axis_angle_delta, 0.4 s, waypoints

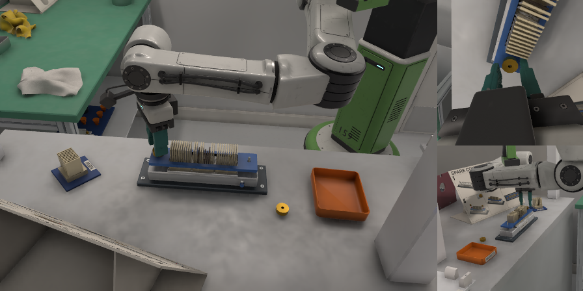R 822 81 95, -1 0 -100, 8 100 0, 33. Base. Camera 1037 653 608, -42 -64 -65, -85 52 4

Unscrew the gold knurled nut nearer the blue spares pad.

position: -0.1 0.0 -1.3; rotation: -0.11 -0.13 0.99 0.3; gripper: 0.0
base: 0.0 0.0 0.0
